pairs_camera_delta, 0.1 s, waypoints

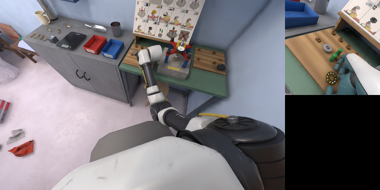R 19 -226 750, -16 46 87, -3 -89 46, 27, tips 17 18 106, 16 76 107, 6 43 74, -9 40 66, -21 39 60. Base. Camera 1384, 2 -46 -89

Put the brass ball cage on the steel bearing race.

position x=-1 y=-1 z=-1 rotation rx=+0.2 ry=+0.1 rz=-0.1 grip=-4 thumb thumb_x=+0 thumb_y=+5 thumb_z=+0 index index_x=+0 index_y=-5 index_z=+0 middle middle_x=+0 middle_y=+0 middle_z=+1 ring ring_x=+0 ring_y=+0 ring_z=+0 little little_x=+1 little_y=+0 little_z=+0 | base forward=+1 left=+0 turn_left=+0.0
